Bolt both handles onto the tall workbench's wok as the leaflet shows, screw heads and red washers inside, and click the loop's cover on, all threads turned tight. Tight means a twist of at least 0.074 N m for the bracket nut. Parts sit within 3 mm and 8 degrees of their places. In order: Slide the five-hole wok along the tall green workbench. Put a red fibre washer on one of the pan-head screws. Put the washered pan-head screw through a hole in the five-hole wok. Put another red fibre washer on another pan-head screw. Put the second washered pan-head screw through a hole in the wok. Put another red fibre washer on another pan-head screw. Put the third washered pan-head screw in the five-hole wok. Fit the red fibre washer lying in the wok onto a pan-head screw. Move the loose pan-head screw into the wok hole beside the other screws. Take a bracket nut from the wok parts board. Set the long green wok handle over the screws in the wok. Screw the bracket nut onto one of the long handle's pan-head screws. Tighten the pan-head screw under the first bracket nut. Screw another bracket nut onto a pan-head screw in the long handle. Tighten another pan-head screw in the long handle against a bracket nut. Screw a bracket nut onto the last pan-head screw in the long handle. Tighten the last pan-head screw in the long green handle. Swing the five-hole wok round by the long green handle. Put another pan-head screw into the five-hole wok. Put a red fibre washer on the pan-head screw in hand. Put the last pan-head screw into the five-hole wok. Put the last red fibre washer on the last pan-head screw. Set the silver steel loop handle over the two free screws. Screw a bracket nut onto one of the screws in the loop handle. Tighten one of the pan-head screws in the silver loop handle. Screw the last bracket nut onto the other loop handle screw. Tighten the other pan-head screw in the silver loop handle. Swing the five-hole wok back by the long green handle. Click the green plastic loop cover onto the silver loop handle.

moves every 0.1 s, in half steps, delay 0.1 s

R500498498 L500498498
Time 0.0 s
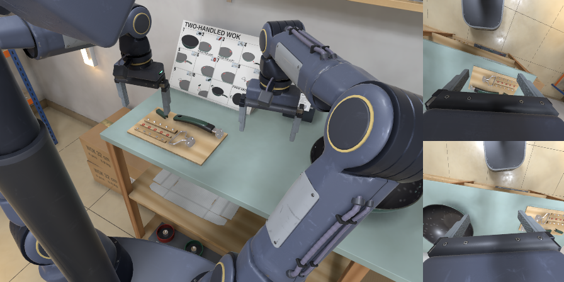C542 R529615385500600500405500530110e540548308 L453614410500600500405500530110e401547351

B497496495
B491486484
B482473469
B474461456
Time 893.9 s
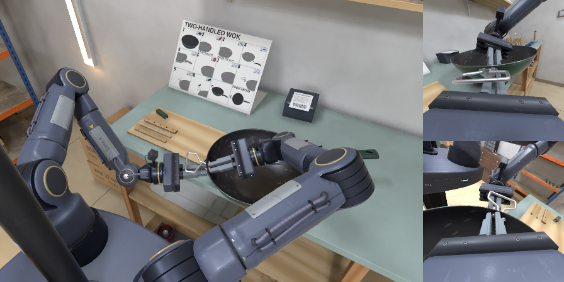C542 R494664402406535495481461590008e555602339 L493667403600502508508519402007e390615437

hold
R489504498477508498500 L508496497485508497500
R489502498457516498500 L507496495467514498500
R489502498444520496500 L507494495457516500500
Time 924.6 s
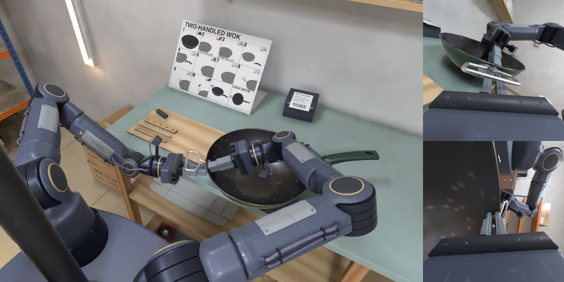C542 R494664402406535495466407486008e561615333 L493667402599501489490471405007e373626434

R489502498418530496500
R489502498418530496500 L510492498502500498500
R489504498416530495500e483468519
R489504498416530495500e483472519 L508492497
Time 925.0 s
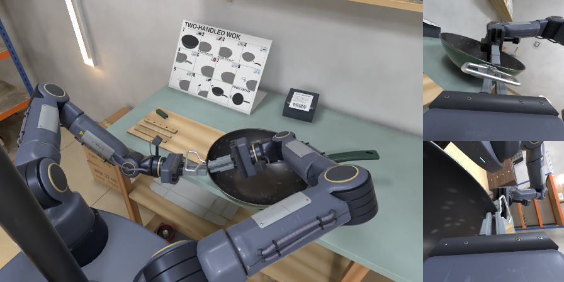C542 R494664402406534496466413537008e559608335 L493667402599501489490471405007e373626434

R489504498418528496500
R489504498416530497500
R489504496418530496500
R489504496424528495500
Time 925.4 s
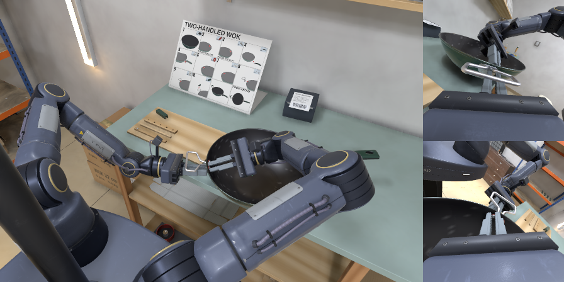C542 R494664403406534495478451584008e555602339 L493668402599501489490471405007e373626434

R489504496447518497500
L508492499
hold
hold
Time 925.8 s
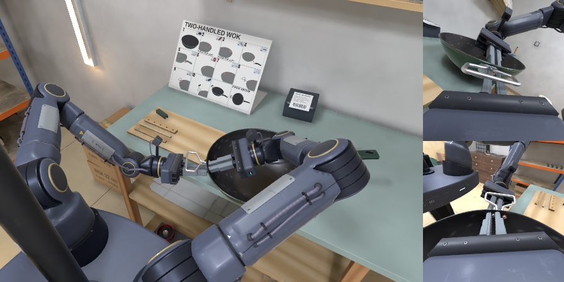C542 R494664403406535495489484598008e553598341 L493667402599501489490471405007e373626434

L508492501516494497500
L508492501530490499500
L508492501538486497500
L508492501538486497500
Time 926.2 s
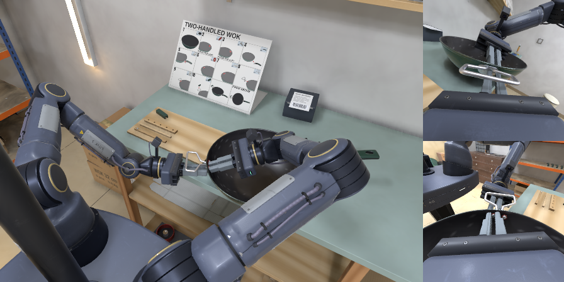C542 R494664403406535495489485598008e553598341 L493667402600502492493480402007e374625435

L508492501538486497500
L506492501538486497500
L506492501538486497500e532498507
L506490501534488498500e527500505
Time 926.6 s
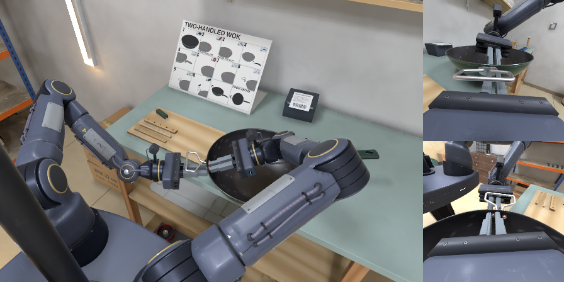C542 R494664402406535495489485598008e553598341 L493668403600503503502506400007e379624436

L508490499522494498500
hold
hold
hold
